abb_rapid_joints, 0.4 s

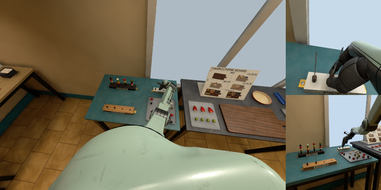R joints 44 36 45 25 -44 -5, 671 -429 69, 26 27 -93, 72 -70 0, 0, tips 19 43 148, 22 69 150, 8 53 84, -13 49 74. Torso joints 779. Base. Camera 97 -25 927, 53 -19 -83, -34 -94 0
MoveAbsJ [44.2,36.0,44.7,25.3,-44.4,-5.0], vmax, fine, tool0;
g_MoveTo 0.0;
Set_thumb [19.3,42.6,148.3];
Set_index [21.9,69.1,150.1];
Set_middle [7.8,52.6,83.7];
Set_ring [-13.4,48.6,74.1];
Set_torso [778.7];
Set_base [0.0,0.0,0.0];

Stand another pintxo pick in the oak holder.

MoveAbsJ [43.5,30.3,62.2,21.8,-55.5,0.3], vmax, fine, tool0;
g_MoveTo 0.2;
Set_thumb [20.6,54.6,144.7];
Set_index [23.6,57.6,146.3];
Set_middle [7.8,52.6,77.9];
Set_ring [-13.4,49.8,69.4];
